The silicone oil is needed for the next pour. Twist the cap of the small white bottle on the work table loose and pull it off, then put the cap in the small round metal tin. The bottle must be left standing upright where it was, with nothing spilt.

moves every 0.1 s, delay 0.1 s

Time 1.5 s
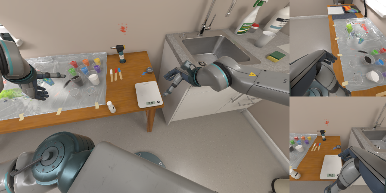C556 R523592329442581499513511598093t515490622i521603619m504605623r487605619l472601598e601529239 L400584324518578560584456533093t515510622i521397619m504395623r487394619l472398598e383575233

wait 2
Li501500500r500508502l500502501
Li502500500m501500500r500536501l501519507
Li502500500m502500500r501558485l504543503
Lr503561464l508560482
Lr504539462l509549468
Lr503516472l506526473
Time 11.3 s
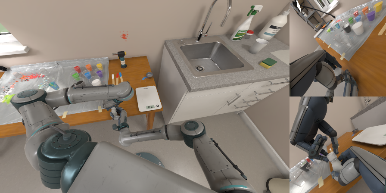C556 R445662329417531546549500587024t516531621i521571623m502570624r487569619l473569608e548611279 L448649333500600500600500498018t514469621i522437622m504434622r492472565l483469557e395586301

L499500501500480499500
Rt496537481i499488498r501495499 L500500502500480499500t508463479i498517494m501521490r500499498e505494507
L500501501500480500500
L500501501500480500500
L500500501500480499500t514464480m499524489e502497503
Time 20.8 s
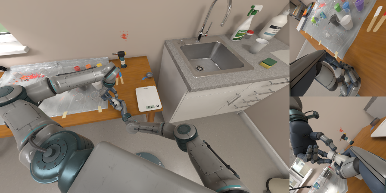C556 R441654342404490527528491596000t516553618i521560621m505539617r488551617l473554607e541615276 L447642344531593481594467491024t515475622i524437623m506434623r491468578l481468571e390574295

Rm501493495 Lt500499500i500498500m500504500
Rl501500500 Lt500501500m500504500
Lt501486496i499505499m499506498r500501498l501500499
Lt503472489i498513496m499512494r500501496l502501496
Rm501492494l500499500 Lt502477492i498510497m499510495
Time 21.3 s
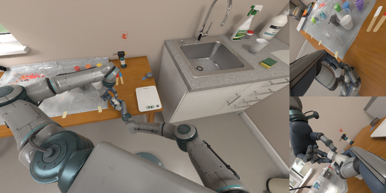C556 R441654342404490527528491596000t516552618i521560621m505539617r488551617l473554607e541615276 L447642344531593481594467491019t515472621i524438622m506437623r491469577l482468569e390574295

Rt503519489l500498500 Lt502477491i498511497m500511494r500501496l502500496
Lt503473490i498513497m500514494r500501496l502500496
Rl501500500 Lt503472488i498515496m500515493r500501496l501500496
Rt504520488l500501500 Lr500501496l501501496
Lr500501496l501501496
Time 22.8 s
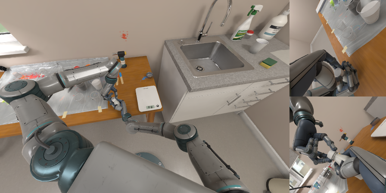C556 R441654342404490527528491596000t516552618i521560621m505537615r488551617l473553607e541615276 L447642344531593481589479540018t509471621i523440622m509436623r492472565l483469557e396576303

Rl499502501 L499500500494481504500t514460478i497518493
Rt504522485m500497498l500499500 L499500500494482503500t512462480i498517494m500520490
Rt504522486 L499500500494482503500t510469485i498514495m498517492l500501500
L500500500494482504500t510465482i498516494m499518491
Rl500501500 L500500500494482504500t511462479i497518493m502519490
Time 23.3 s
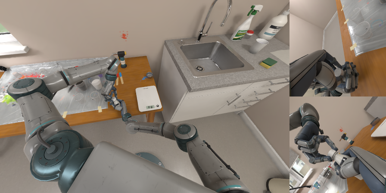C556 R441654342404490527528491596000t516553618i521560621m505537615r488551617l472554607e541615276 L447642343531593481571491570018t513472621i524440622m506437622r492472564l483469556e399577306

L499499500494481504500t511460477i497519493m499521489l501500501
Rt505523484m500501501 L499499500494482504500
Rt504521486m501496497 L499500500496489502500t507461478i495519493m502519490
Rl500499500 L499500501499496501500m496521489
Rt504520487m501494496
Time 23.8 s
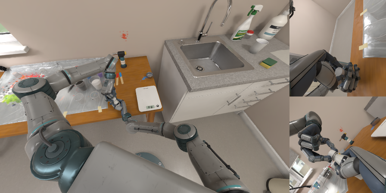C556 R441654342404490527528491596000t516553617i521561621m505538616r488551617l472555607e541615276 L447642343531593480552501585018t516472621i524439622m510437622r492472564l483469556e400578307

hold
Rt503518489i499484494r500501500l500501500 Lt508462480i497519493m494520490
Rt502511494i499488496m500497498r500502501 Lt507469486i498515496m494516493
Rt501507497i499492498m500499500 Lt506474489i498512496m496513494
Rt500503498i500497499r500500501l500499500 Lt506478492i499510497m499510496
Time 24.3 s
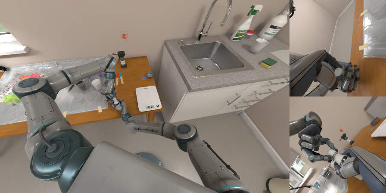C556 R441654342404490527528491596000t516552618i521561621m505538616r488552618l472555607e542615276 L447642343531593480553501585018t516472621i523439623m505437622r492472564l483469556e400578307

Rt500500499i500501500m500501500r500499499l501500500 Lt506481493i499509497m500508496
Rt500498500i500502500m500503500r500502499l500502500 Lt505482494i499507498m500508497
Rt499496500i500504500m500505500r500505499l500505501 Lt504484495m501507498
Rt498476503i500519501m499525504r500514501l499516501 Lt502485495m501506498
Rt497456503i500534499m500545506r499526503l500528498 Lt501486496i498508498
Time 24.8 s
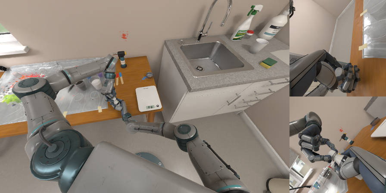C556 R441654342404490527528491596000t518547618i521569622m505544616r488558617l472561608e542615276 L447642344531593480553501585019t519472622i524437623m506438622r492472564l483469556e400578307

Rt497458503i500528499m499542505r500523503l500525497 Lt500487496m500505498
Rt499477501i500512499m499520502l501513498 Lt499487496i499507498
Rt500494500i500498501m499508501r500511500l500507498 Lt499489497i499506499m500504499
Ri500493501 Lt499492498i499505499m500503499
Ri500493501l500503499
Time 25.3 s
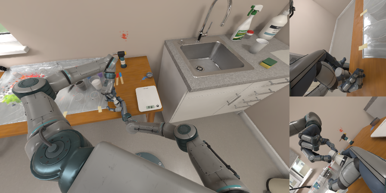C556 R441654342404490527528491596064t515509622i521591622m504585623r488585620l472586605e542615276 L447642344531593481553500585020t517472622i524437623m506437623r492472564l483469556e400578307

Lt499492498
Rm500501500 Li499505499
hold
hold
R500501499499500499500 L500500499501503500500
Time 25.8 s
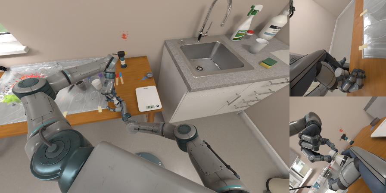C556 R441654342404490527528491596062t515509622i521587623m504586623r488586620l472587605e542615276 L447642344531593481553500585020t516473622i524437623m506436623r492472564l483469556e400578307

R501501497499501497500 L500501497502507501500
R502501496498502496500 L500502496504512502500
R502502495497503496500 L500502496505516502500
R503503495497503495500 L500502495505519502500
R503503494496503494500 L500502494506521502500e498499498
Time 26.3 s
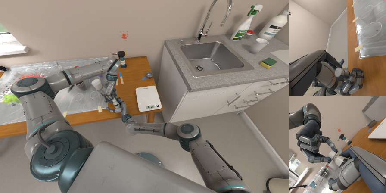C556 R442655340405498531531493595062t515509622i521587623m504586623r488586620l472587605e545615276 L447643342523595481572497570020t516473622i524437623m506436623r492472564l483469556e399576307

R503503493496503493500 L500503493507521503500e497500497
R502503492496503493500 L500503493507521503500t499490497m500505498e497499497
R503503493496503494500 L500503493506522503500t499489497i499506499
R502503494496503494500 L499503493506522503500t500488496m500506497
R502503494496504493500e506501499 L499503493506522502500
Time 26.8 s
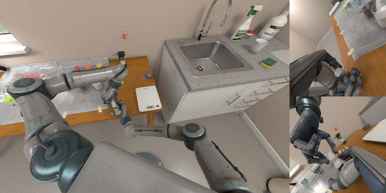C556 R443658336408512536536497593062t515509622i521587623m504586623r488586620l472587605e550614277 L446645338511598486594495534020t515472622i523438623m506436623r492472564l483469556e397576305

R502503493496503493500 L500502493507522502500
R502503493496503494500 L500502493507521503500
R503503494496503494500 L500503493506521503500
R502503494496503494500 L500503494505519502500
R502502495497503495500 L499502495505516502500
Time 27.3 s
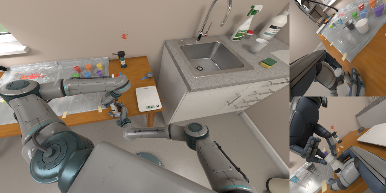C556 R445660333412526541542499591062t515509622i521587623m504586623r488586620l472587605e552613277 L445646335502600496600498495020t515472622i523438623m506437622r492472564l483469556e394575301

R501502496497502496500 L499502496504512501500
L500501497503508501500t501490498i499504499m500505499
R500500499499500499500 L500500498501504501500t501492498m500504499
Li500503499
hold
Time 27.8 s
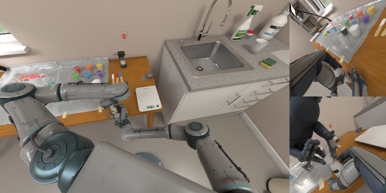C556 R445660332414531541543500590062t515509622i521587623m504586623r488586620l472587605e552613278 L445647334500600500598500481020t515473622i523438623m506436623r492472564l483469556e393575299

hold
hold
L500502500
L500505500
L500505500
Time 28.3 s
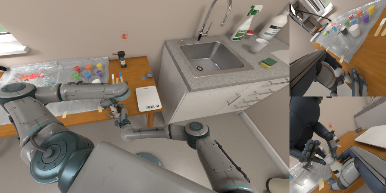C556 R445660332414531541543500590062t515509622i521587623m504586623r488586620l472587605e552613278 L445648334500600500598500481020t515473622i524438623m506436623r492472564l483469556e393576299

L500505500
L500504500
L500500500
Lt502490497i499504499
hold
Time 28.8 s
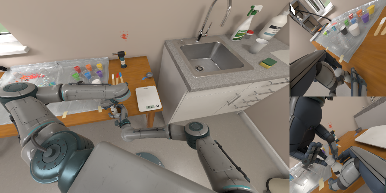C556 R445660332414531541543500590062t515509622i521587623m504586623r488586620l472587605e552613278 L445649334500600500598500481020t515473622i524438623m506436623r492472564l483469556e393576299

hold
Li499505499m500505498
hold
Ri500498500m500499500l500502499 Lt500492498
R500502500t500504500i500494500m500495500r500496500l500493502 Lt500493499i499504499m500504499
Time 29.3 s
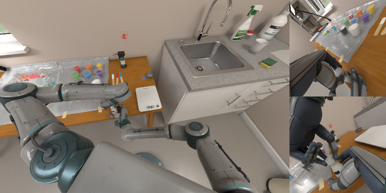C556 R445660332414531541543500590062t515509622i521586623m504586623r488586620l472588605e552613278 L445649334500600500598500481020t515472622i524438623m506436623r492472564l483469556e393576299

R501504498l500496501 Lt500493498
R501504498i500495500m500495500l501500500
Rt500502500i500495500m500495500r500496500l500497501 Lt501492498
Rt500502500i500495500m500495500r500495500l500496501
Rt500497500i500495500m500495500
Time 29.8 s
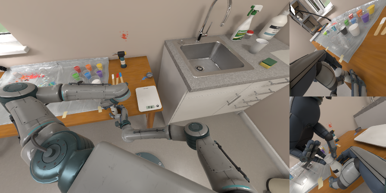C556 R446662331414531541543500590049t515514622i521578623m504578623r488580620l472582606e552613277 L445649334500600500598500481020t515473622i524438623m506436623r492472564l483469556e393576299

Ri500495500m500495500r500495500l500495501
Ri500495500m500495500r500495500l500495501
Ri500495500m500495500r500494500l500495501
Ri500495500m500499500r500494500l500494501
Rt500507499i500497499m500498499r500493500l500493500
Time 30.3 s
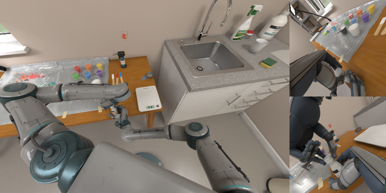C556 R446662331414531541543500590047t515511622i521571623m504573623r488572620l472575608e552613277 L445649334500600500598500481020t515473622i524438623m506436623r492472564l483469556e393576299

Rt501521497i499490498m500494498
Rt503535491i499482496m500490497r500493498 Lt501490498i499505499m500505498
Rt504538486i499478494m500489496r500493498 Lt501489497i499506499
Rt503531488 Lt501488497
Rt504535484i499473492m501484496r501494498l500494500 Lm500505498
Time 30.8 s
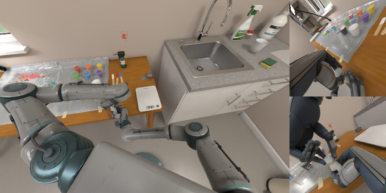C556 R446662331414531541543500590028t516526621i521568623m503569622r487568619l472569607e552613277 L445649334500600500598500481020t515473622i524438623m506437623r492472564l483469556e393576299

R500501499t503535483i499472491m501483495l500493500
R500502499t504537482i499471491m501483495l501493500 Lt502492498i499503499m500503499
R500503499r500496499 Lt502490498m500504499
Lt502492498m500503499
hold
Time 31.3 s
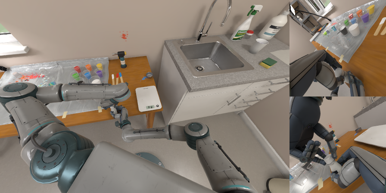C556 R446661332414530541543499590028t516525621i517567623m503567623r488566619l473561608e552613278 L445649334500600500598500481020t514473622i524438623m506437623r492472564l483469556e393576299

hold
L500501500500499499500t502488497i499504499m500505498r500499499l501500502
L500501500500498500500t504479492i498509497m499510496r499499500l501500503
L499501500500498500500t505469486i498516495m499515493l501500502
Rt503538481r500497500 Lt506465484i497518494m499517492
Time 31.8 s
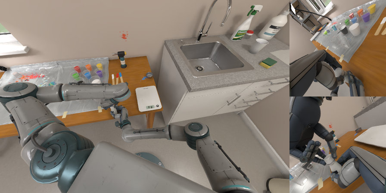C556 R446661332414530541543499590028t516525621i517567623m503567623r487566619l473561608e552613278 L445649334500600500599500483019t515472622i524438623m506437622r492471565l483469557e393576300

L499500500500499500500t506463481i497521492m499519490r500500498
L500500500500498500500t506462480i496522492m499520490l501500500
L500500501500495500500
Rr501495499 L499500501500492500500t508462480m503520490
L499500500500486500500
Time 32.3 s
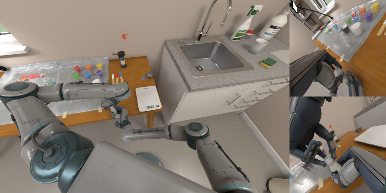C556 R446661331414530541543499590028t514525621i517567623m503568623r487567619l473561608e552613278 L445649334500600500599500490016t512470621i523439622m499438622r492471565l483469557e394576301

L499500500500482500500
L499500500500480500500m506520490
L499500500500480500500
L500500500500480500500
L500500500499480500500t512462479m505522488
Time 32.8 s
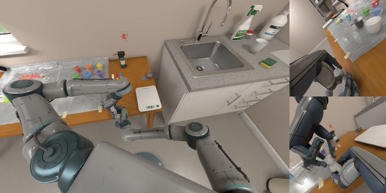C556 R446661331414530541543499590028t514524621i517567623m503567623r488567620l473561608e552613278 L445649334500600500597500525015t508470621i523442622m500437622r492471565l483469557e397576304

R500504501 L499500500499480500500
L499500500500480500500t516462479
L500500501500480500500
L500500501500481500500
L500500501500488499500t521463479
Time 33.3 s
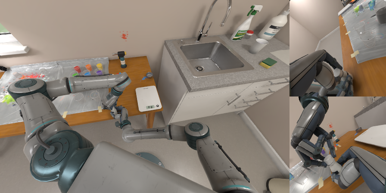C556 R446661331414530541543499590028t514524621i517567623m503567623r488567620l473561608e552613278 L445649334500600500582501558014t503469620i523444621m507434623r492471565l483469557e398577305

hold
Lt524462479m498526487
hold
L501500500501498500500t525462478m498526486
L500500500501491500500
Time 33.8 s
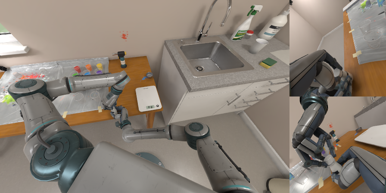C556 R446661331414530540542499591028t513524621i517567623m503568623r488567620l473561608e552613278 L445649334500600500579500561014t505469620i523445621m506434623r492471565l483469557e398577305

L500500501500484500500
Rt507538482i503471491m501483494r499495499 L500500501500481499500
L501500500500480499500t499469481i498513494m498526488
Rt501535483i503467489m501482493r499498500 L500499501501480499500t495477487m499513495e498506496
Rt496533484m501483493r501495499 L500499501501482500500i498517493m499507498
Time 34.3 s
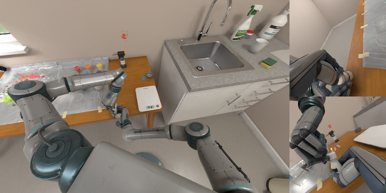C556 R446662332414531541543500590026t523528620i517570623m503567624r487563619l473561608e552613277 L445649333500600500554500584000t524451615i521445621m505455615r492471565l483469557e396579303

L500500501500489500500t498477485i498520491m500507497
Rt493533484i499468489m502484493r501495499 Lt498477485i497523490m499509496
Lt498475484m499511495
R500500500500500500500t492533484i498468490 L500500500500500500500t498474483i494524489m499512494
hold
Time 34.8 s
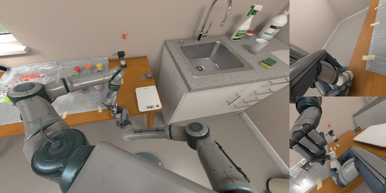C556 R447662332414530541544502590026t523528620i522570624m503567624r487560619l473561608e552613277 L445649332500600499545501589000t523450616i524443622m505457617r492471565l483469557e396579303

Rt490533484m501483492 Lt498475482i494524489m499510494
Ri494471492r501496499 Lt499476481i495524489
Rt491535484i494473492 L501501503t499477482i495523490
Rt491535484i495471491 Lt498479482i495522490m499509494r500500498l500500499
Ri498469490 L499501501t497487489i496518493m500504498r500501497l500500497
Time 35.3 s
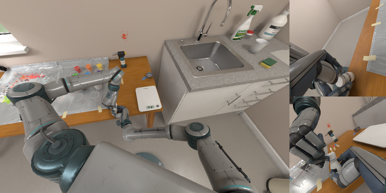C556 R447662332414530542544502590026t521526620i524569624m503566623r488560619l473561608e553613277 L445649332500600499545501590000t523449615i525442622m505458617r492471564l483469557e396579303

Rt491535484i496470491 L497500498502501500500t495494494i496512496m500501500r500501497l500500497
Ri499469490 L496495497t495502499i497507498m500497502r500501497l501500497
Rt492535483i504466488m503484493 L497490498t495508502i499503499m500493503l500500498
Ri500470490 L499485501t496512503i501497500m501491503r499500500l500500501
Rt493539482i496478493 L502481504t497522505i502483503m501483503r499499508l500500509
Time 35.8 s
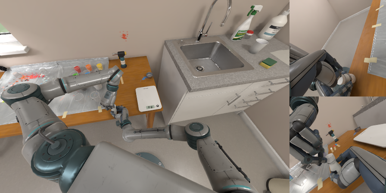C556 R446662332414530541543501590027t515522621i522563623m504564622r488560619l473561608e553613278 L444644331500600500545500589000t516458616i524445621m505449621r492472561l483470553e394578301

L504484507t498531504i501472503m501474502r499497514l500500513
Ri499478493m500487495 L504491508t499527503i500475501m500473501r500498510l500498515
R501504503t497541482i497481494 L503497506500505500500t500516501i499486500r500499505
L501499504500513500500r500499503
Rt498541481i498480493 L500500501500522500500t500501501i499500500r499499503
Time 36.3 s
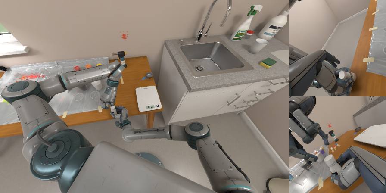C556 R446661331414530541543501590027t514521621i523563623m504564623r488561619l473561608e552613278 L445639334500600501553499585056t515489621i524416624m506419623r492470575l482468569e396577303

L500501501500530500500t500499501l500499502
L500501501500534500500
Rt499541481i496482494m501487494 L500501501500534500500i500501500
L500501500500534500500
L500500500499534500500
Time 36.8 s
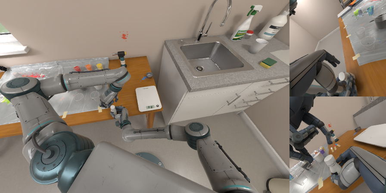C556 R446661331414530541543501590027t514521621i523563623m504564622r488561619l473561608e552613278 L445639334500600501592499539055t515488622i524417624m506418623r491469578l481468570e396573304

Rt500542481i497480493 L500500501499535500500t500499500i500501499
L501501501500535500500
L501501500500529500500
Ri499478493 L500501500500522500500
L500500501500513500500
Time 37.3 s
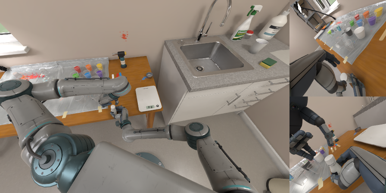C556 R446661332414530541543501590027t514522621i521563623m504564622r488561619l473561608e552613278 L445639334500600500598500483054t515487622i524418623m506418623r491469578l481468570e392573299

hold
hold
Rt501542481i498479493
hold
L499501501
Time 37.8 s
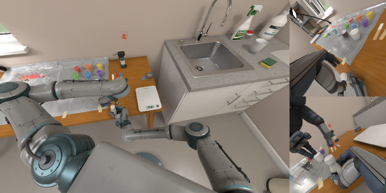C556 R446662332414530541543501590027t515521622i524562623m505564622r488561619l473561608e552613278 L445639334500600500598500479054t515487622i524418623m506418623r491469578l481468570e392573298

L499502502
Rt501542481i496481494
hold
hold
R502500502t502542481i496479493m500487495 Lt500499500i500502500m500501500
